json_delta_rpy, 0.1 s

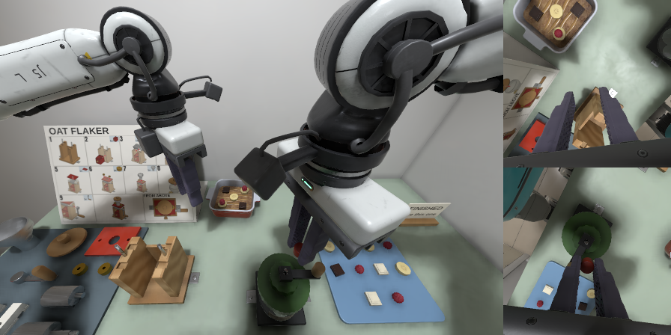R 289 -72 1051, 0 -1 -100, 91 41 0, 19. L 401 141 1051, 1 0 -100, -68 -73 -1, 36. Base. Camera 156 3 1318, 79 2 -62, 3 -100 0

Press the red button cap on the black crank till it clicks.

{"right": {"position": {"x": -3.6, "y": 3.9, "z": 1.0}, "rotation": {"roll": 0.0, "pitch": -0.2, "yaw": -0.3}, "grip": 0.00}}
